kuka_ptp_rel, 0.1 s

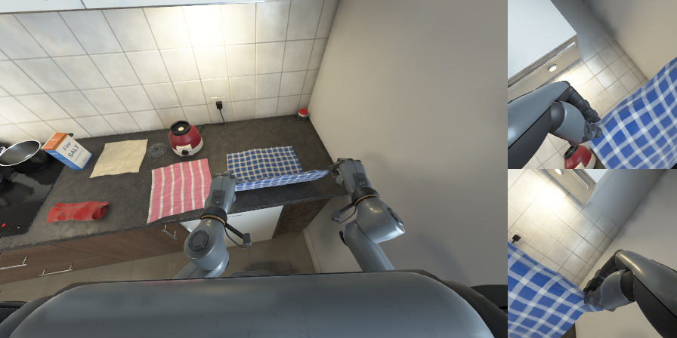R joints -40 27 -9 132 -33 -15 54, 447 -284 1202, 67 2 -75, 75 1 67, 0, tips 16 40 124, 24 50 125, 6 50 126, -13 47 121. L joints -25 30 -49 130 -72 -41 75, 404 56 1202, 67 -9 -74, -73 11 -67, 0, tips 16 -37 124, 24 -52 126, 6 -52 125, -13 -48 121. Torso joints 938. Base. Head -2 55. Camera 122 -2 1682, 57 -2 -82, -3 -100 0

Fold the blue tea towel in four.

; hold
